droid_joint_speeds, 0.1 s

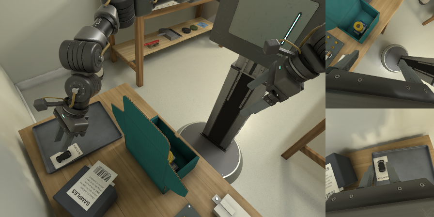R joints 83 20 -93 56 -54 -24 -55, 779 -245 935, 55 -6 -83, -11 -99 0, 35. L joints 120 35 -98 144 -56 6 -49, 373 107 1122, 14 -39 -91, -96 -29 -2, 110. Torso joints 776. Base. Camera 815 157 1468, -52 -40 -75, -68 73 8

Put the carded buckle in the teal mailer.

[-0.08, -0.05, -0.04, -0.15, 0.14, 0.05, -0.10, 0.68, 0.01, -0.02, 0.00, 0.00, 0.00, 0.00, 0.02, 0.00, -0.001, 0.000, 0.000, 0.00]
